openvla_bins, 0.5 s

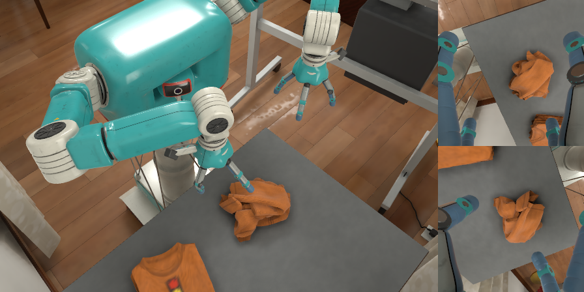R -13 61 880, 0 58 81, 51 -70 50, 82, tips 0 -51 123, 96 0 108, 0 44 123, -96 0 109. L 222 -130 1001, 1 59 81, 95 24 -19, 126, tips 0 73 123, 73 0 123, 0 -73 123, -73 0 123. Base. Camera 1841, 0 -59 -81

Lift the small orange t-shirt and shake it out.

138 124 152 128 99 86 120 128 133 128 128 128 128 128 121 127 128 128 128 128 128 128 128 128 128 255 128 128 128 128 128 128 128 128 128 128 128 128 128 128 128
